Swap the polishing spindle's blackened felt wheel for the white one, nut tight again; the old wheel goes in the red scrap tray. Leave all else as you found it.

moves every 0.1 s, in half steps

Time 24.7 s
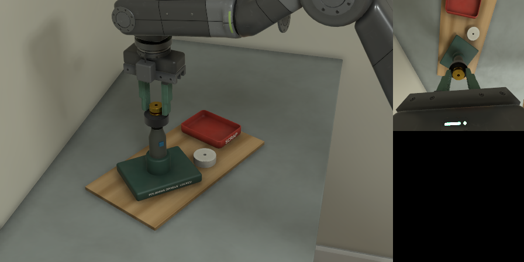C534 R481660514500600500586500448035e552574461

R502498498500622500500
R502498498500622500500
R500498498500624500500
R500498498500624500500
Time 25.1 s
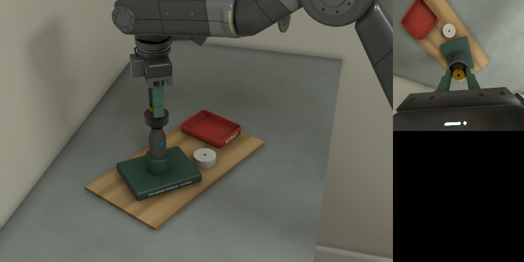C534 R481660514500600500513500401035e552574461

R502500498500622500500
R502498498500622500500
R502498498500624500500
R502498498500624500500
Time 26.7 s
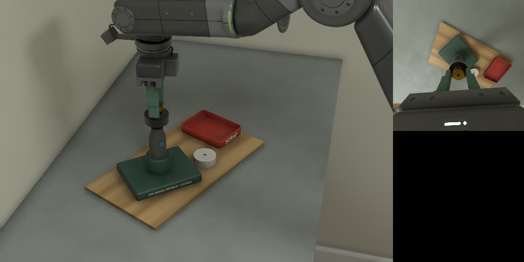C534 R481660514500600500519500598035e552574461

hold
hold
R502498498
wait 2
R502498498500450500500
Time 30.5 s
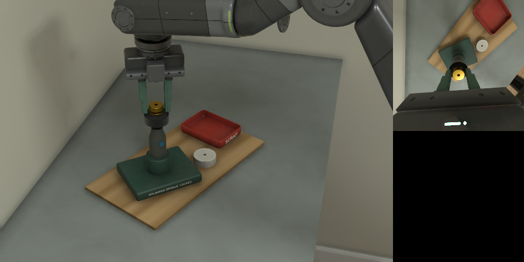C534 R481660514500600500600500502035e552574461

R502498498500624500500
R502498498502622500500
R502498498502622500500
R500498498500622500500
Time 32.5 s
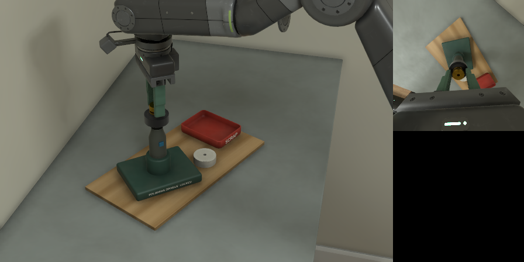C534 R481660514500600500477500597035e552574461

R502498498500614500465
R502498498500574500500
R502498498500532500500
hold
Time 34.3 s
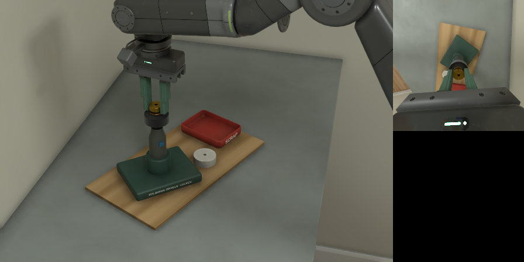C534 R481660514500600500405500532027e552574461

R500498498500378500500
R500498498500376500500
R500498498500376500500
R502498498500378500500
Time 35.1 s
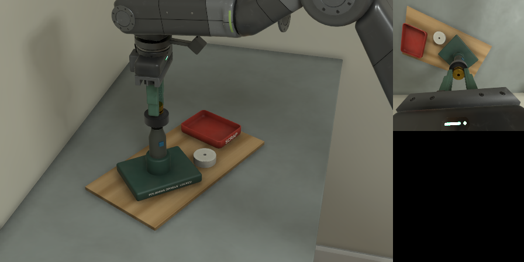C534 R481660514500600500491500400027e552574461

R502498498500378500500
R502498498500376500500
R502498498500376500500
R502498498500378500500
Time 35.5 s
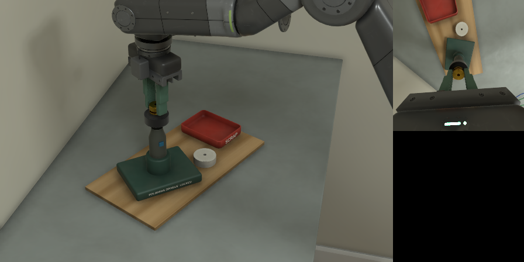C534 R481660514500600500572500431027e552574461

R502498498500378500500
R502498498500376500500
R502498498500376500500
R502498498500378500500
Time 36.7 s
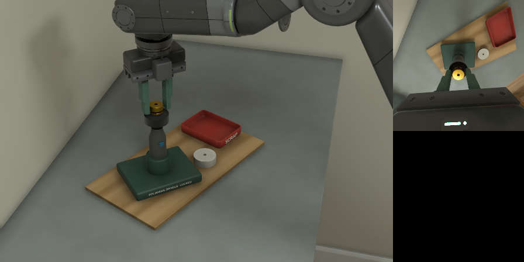C534 R481659514500600500589500546035e552574461

R500500498500624500500
R502500498500622498500
R502498498500622498500
R500498498500624500500
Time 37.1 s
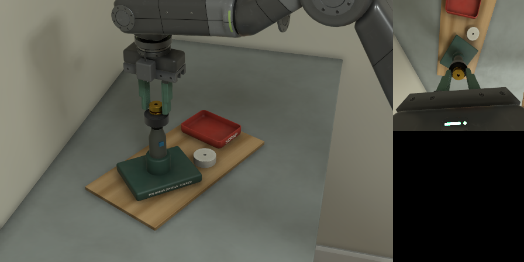C534 R481660514500600500586499449035e552574461

R500498498500624500500
R502498498500622500500
R502498498500622500500
R502498498502624500500
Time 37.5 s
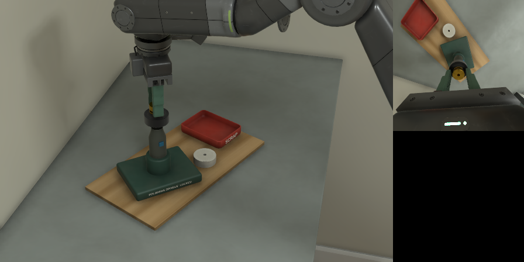C534 R481660514500600500513500401035e552574461

R502498498500624500500
R502498498500622500500
R502500498500622500500
R500500498500622500500
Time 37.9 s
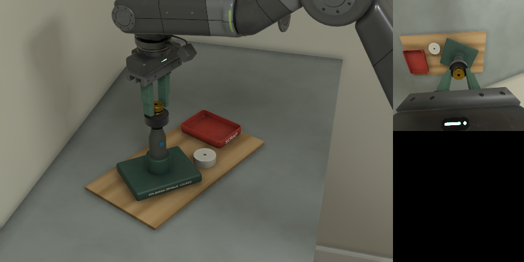C534 R481660514500600500430500428035e552574461

R500498498500624500500
R502498498500624500500
R502498498500622500500
R502498498500622500500
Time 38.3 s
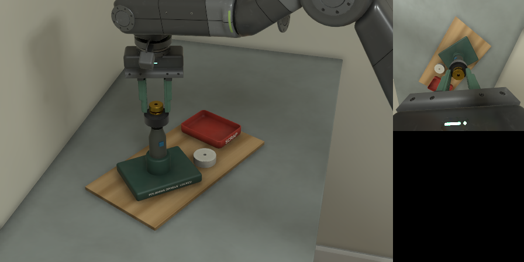C534 R481660514500600500401500510035e552574461

R502498498500622500500
R502500498502624500500
R500498498502624500500
R500498498500622500500
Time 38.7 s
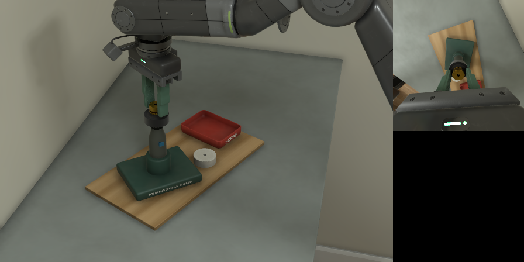C534 R481660514500600500446500584035e552574461

R502498498500622500500
R502500498500616500465
R502498498502576500500
R502498498502532500500
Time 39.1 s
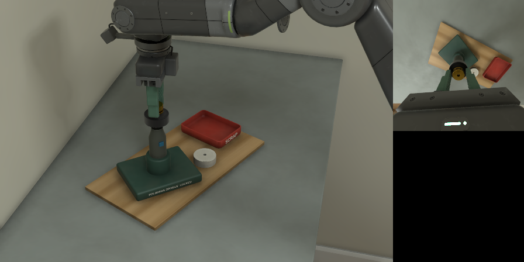C534 R481660514500600500519500598029e552574461

hold
hold
hold
hold
R500498498500450500500
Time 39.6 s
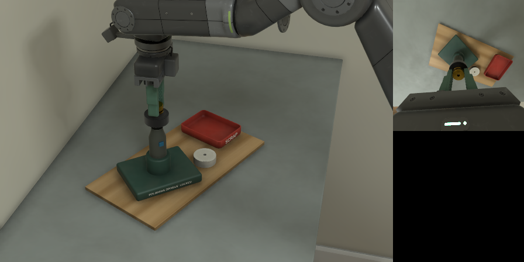C534 R481660514500600500519500598027e552574461

R502498498500400500500
R502498498500378500500
R502498498500378500500
R502498498500378500500
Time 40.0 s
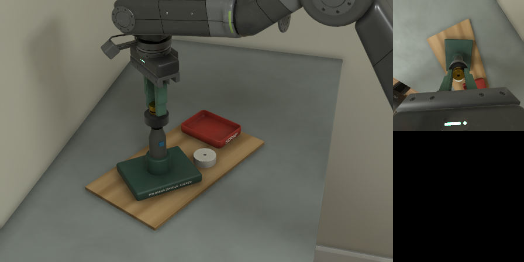C534 R481660514500600500437500578027e552574461

R502498498498376500500
R502498498498376500500
R502498498500378500500
R502498498500378500500
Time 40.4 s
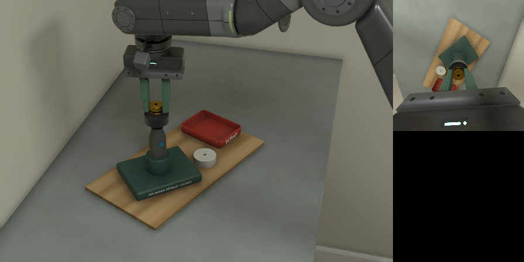C534 R481660514500600500400500499027e552574461

R500498498500376500500
R502498498500376500500
R502498498500376500500
R502498498500378500500
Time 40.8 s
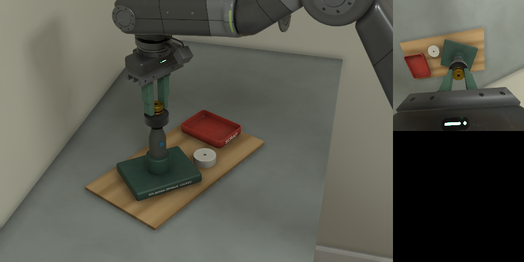C534 R481660514500600500439500421027e552574461

R502498498500378500500
R502498498500376500500
R502498498500376500500
R502498498500378500500
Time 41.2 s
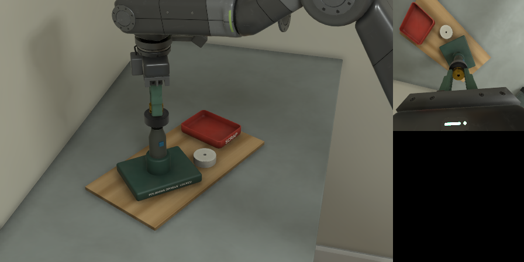C534 R481660514500600500513500401027e552574461

R500498498500378500500
R500498498500376500500
R502496498500376500500
R502496498500378500500
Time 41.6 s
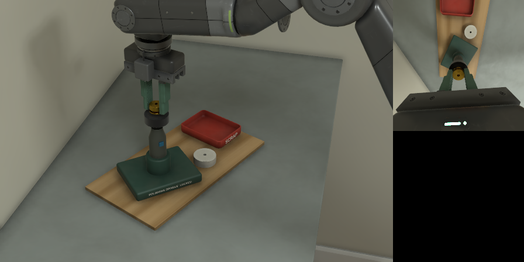C534 R481660514500600500591500459027e552574461

R502496498500378500500
R500494498500376500500
R500494498500376500500
R500494498500378502500
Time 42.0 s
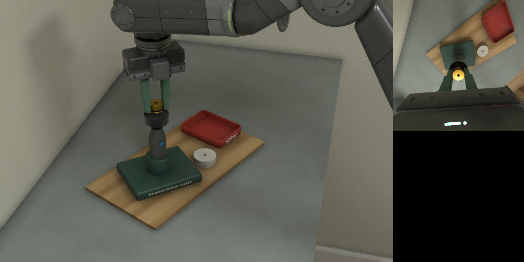C534 R481659514501600500589499546027e552574461

R502496498500386502500
R502496498500426500500
hold
hold
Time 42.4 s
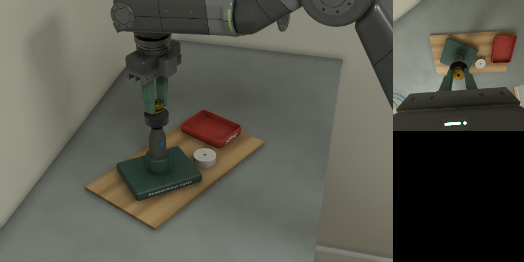C534 R481659514501600500561500579027e552574461

hold
R502486498
R503474496
R501466482500498502500
R500468459500494500500
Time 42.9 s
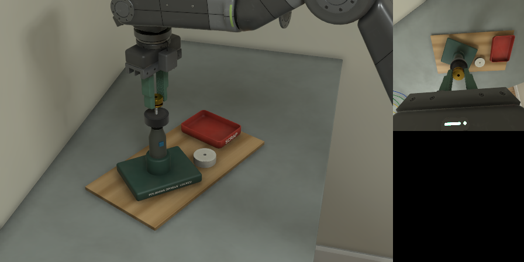C534 R481655513500600500561500579027e553572460

R500480429500490500500
R498498408500490500500
R500528406500490500500
R500556418500490500500
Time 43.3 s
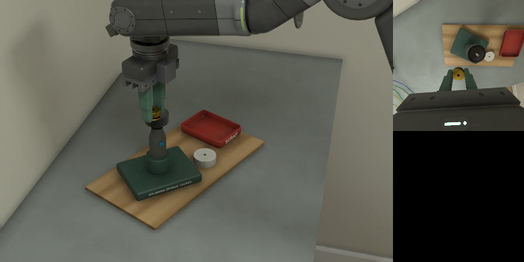C534 R480655496500600500555500583027e556567451

R500582439500492500500
R501594455500494500500
R500600467
R501600474500496502500
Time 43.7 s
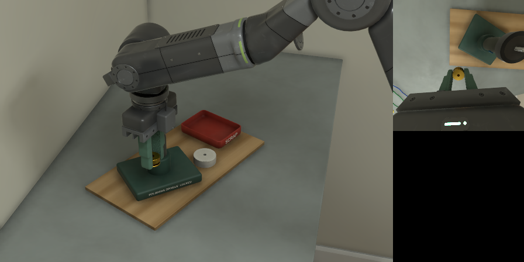C534 R480674485501600500551500586027e551570448

R502600480
R503596486
R503582493500500500500
R503562496
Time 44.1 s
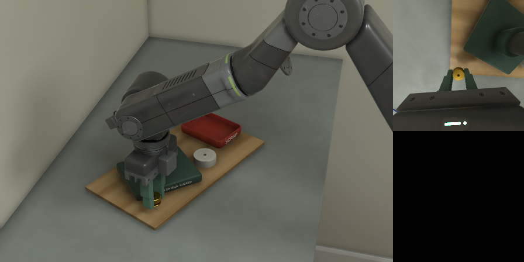C534 R480693482500600500550500587027e544577448

R502540498
R502524500
R502510500
hold
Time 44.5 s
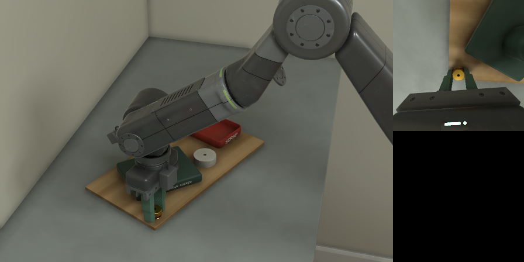C534 R480701482500600500550500587027e541580449

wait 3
R500498500
hold
R502498500
hold
hold
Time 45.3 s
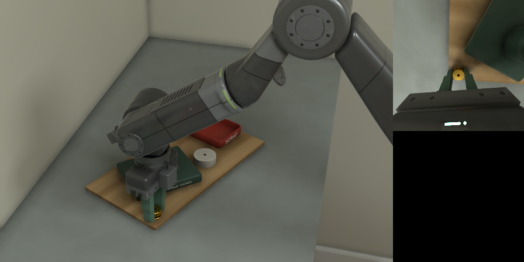C534 R480701482500600500550500587027e541580449

hold
R500498500500500500515
hold
R502498498
hold
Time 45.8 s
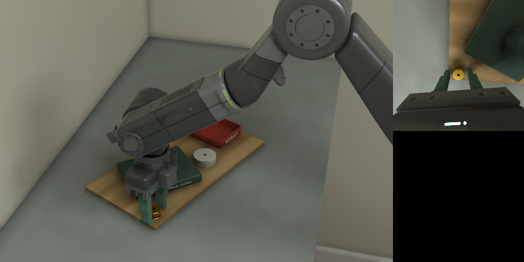C534 R480701482500600500550500587042e541580449

hold
hold
R502472500
R502444500
R501416504502500502500
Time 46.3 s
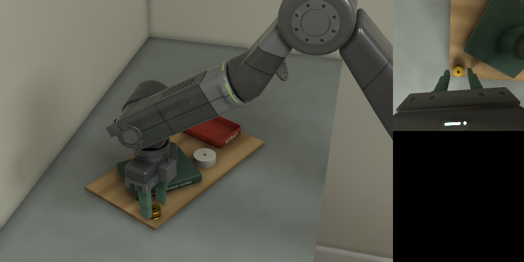C534 R480695483500600500550500587042e543578448

R503402507502500502524
R501392515503502505500
R502392521507502507500
R501394527508502510500
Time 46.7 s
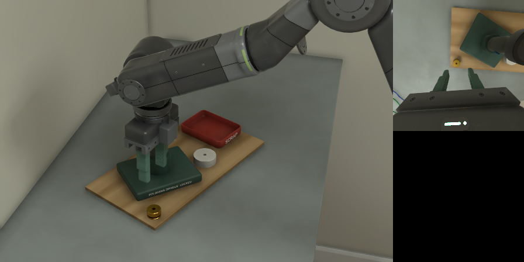C534 R480674485496600503551500586057e553568447

R502398531508502512500
R502408543511502518500
R501422557516504523500
R503450570519506528500
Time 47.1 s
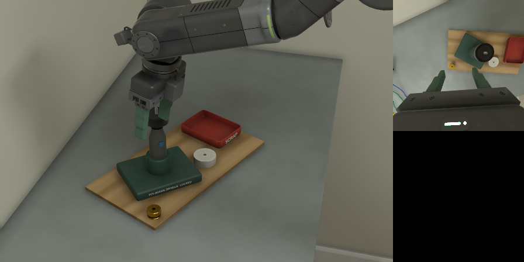C534 R480654495484598511553499585066e564561446

R502478574519506530500
R504494574519504530500
R503498568517504528500
R503508549514504521500
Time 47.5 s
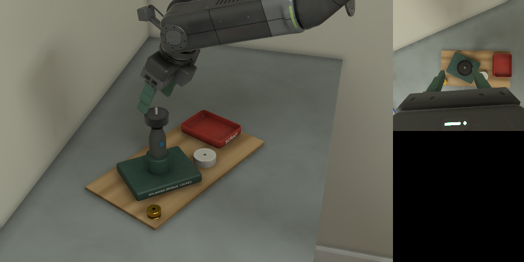C534 R480652509466591523555500583066e570558449

R502516531510502512500
R502514513
R502504502502500502500
hold
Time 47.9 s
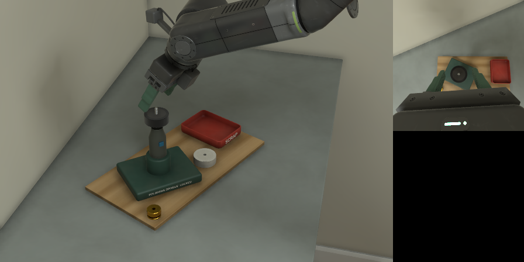C534 R480654515459587528557500582066e570558450

R502498498
hold
hold
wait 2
R502520498
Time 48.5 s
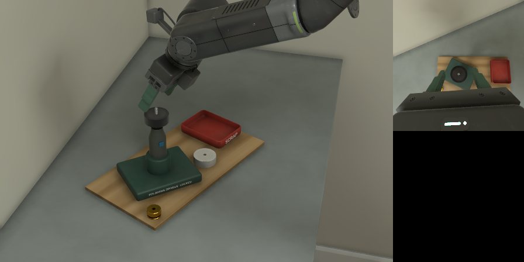C534 R480654515459587528557500582066e570558450

R502540498
R500544500
R500532498
R502518498
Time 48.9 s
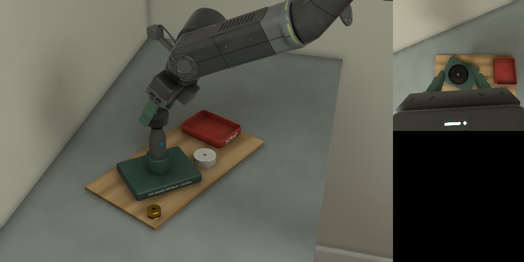C534 R480662515459587528557500582066e566561452

hold
R502498498
R502498498
R502498498500500500495
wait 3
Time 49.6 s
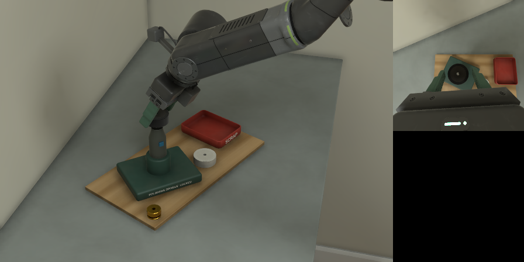C534 R480663515459587528557500582061e566561452

R500498498500500500495
hold
R502498498500500500495
hold
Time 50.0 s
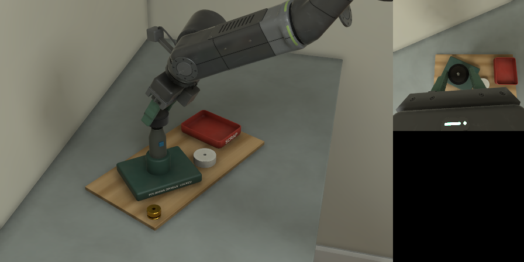C534 R480663514459587528557500582051e566561452

R502498500500500500495
hold
R500498498500500500495
hold
R502498498
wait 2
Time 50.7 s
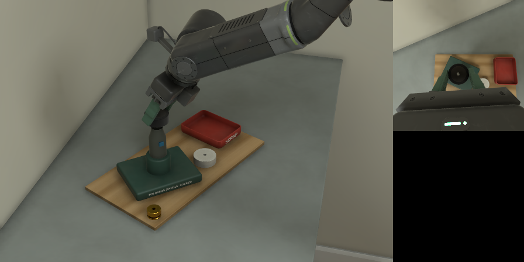C534 R480663515459587528557500582049e566561452

R502486498
R500470498
R502454498
R506448503500502500500
